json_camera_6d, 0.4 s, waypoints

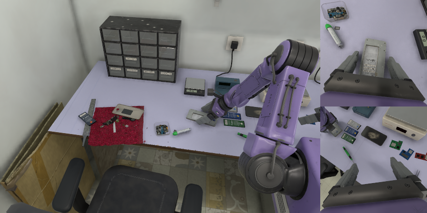R 579 36 859, -30 28 91, 86 -34 38, 94. L 198 41 1055, -59 40 70, 39 -61 68, 84. Camera 756, 0 -74 -67
{"right": {"position": [0.579, 0.036, 0.859], "rotation": [-0.417, -0.899, 0.137, 0.860, -0.341, 0.381], "gripper": 0.094}, "left": {"position": [0.198, 0.041, 1.055], "rotation": [-0.704, -0.680, -0.204, 0.394, -0.613, 0.685], "gripper": 0.084}}

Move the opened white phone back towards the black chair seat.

{"right": {"position": [0.579, 0.036, 0.859], "rotation": [-0.416, -0.899, 0.137, 0.860, -0.340, 0.381], "gripper": 0.094}, "left": {"position": [0.198, 0.041, 1.055], "rotation": [-0.704, -0.680, -0.204, 0.394, -0.614, 0.684], "gripper": 0.059}}
